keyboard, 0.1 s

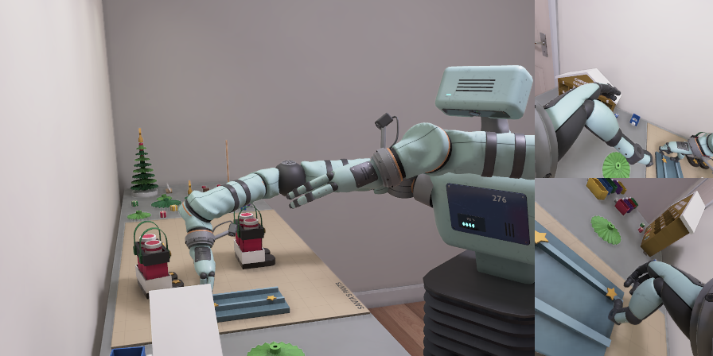R -144 491 1099, 0 100 0, 12 0 -99, 16, tips 14 19 91, 14 59 91, 5 37 62. L 70 210 893, -66 46 59, 66 -2 75, 81, tips 13 20 98, 18 -99 98, 3 -99 100. Base. Camera 539, -1 20 98, 100 3 0

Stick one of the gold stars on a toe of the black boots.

R> d4 f4 s1
